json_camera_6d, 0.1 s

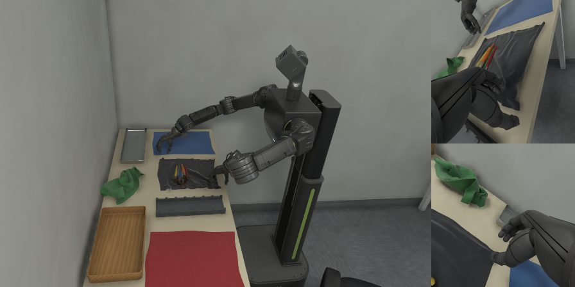R -285 44 1804, -18 92 34, -97 -10 -23, 28, tips 12 19 105, 17 60 105, 4 60 105, -10 60 102, -23 62 92. L 24 187 1648, 0 84 54, 85 29 -44, 53, tips 12 -6 105, 17 -72 105, 3 -72 105, -10 -73 102, -23 -73 92. Base. Camera 1069, 7 -85 -52
{"right": {"position": [-0.285, 0.044, 1.804], "rotation": [0.178, 0.374, -0.910, -0.967, -0.103, -0.231], "gripper": 0.028, "thumb": [0.012, 0.019, 0.105], "index": [0.017, 0.060, 0.105], "middle": [0.004, 0.060, 0.105], "ring": [-0.010, 0.060, 0.102], "little": [-0.023, 0.062, 0.092]}, "left": {"position": [0.024, 0.187, 1.648], "rotation": [0.529, -0.459, 0.714, 0.849, 0.287, -0.444], "gripper": 0.053, "thumb": [0.012, -0.006, 0.105], "index": [0.017, -0.072, 0.105], "middle": [0.003, -0.072, 0.105], "ring": [-0.010, -0.073, 0.102], "little": [-0.023, -0.073, 0.092]}, "base": [0.000, 0.000, 0.000]}

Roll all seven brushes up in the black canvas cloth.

{"right": {"position": [-0.285, 0.044, 1.804], "rotation": [0.177, 0.374, -0.910, -0.967, -0.103, -0.231], "gripper": 0.028, "thumb": [0.013, 0.019, 0.105], "index": [0.017, 0.060, 0.105], "middle": [0.004, 0.060, 0.105], "ring": [-0.011, 0.060, 0.102], "little": [-0.023, 0.062, 0.092]}, "left": {"position": [0.021, 0.188, 1.647], "rotation": [0.518, -0.464, 0.719, 0.856, 0.281, -0.435], "gripper": 0.050, "thumb": [0.012, -0.009, 0.105], "index": [0.017, -0.069, 0.105], "middle": [0.003, -0.069, 0.105], "ring": [-0.010, -0.070, 0.102], "little": [-0.023, -0.070, 0.092]}, "base": [0.000, 0.000, 0.000]}
